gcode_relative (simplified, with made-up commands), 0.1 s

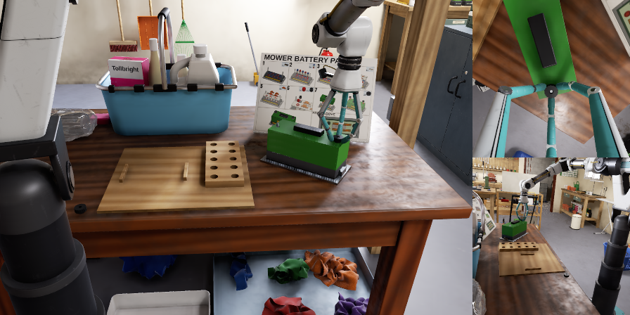R 324 -742 130, 0 0 -100, -14 -99 0, 24, tips 0 -18 199, 17 8 199, -16 9 199. Base. Camera -524 -159 596, 84 -27 -47, -31 -95 0

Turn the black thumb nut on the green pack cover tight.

G91 G1 X0.0 Y0.0 Z0.0 A0.0 B0.1 C-2.2 S9.2
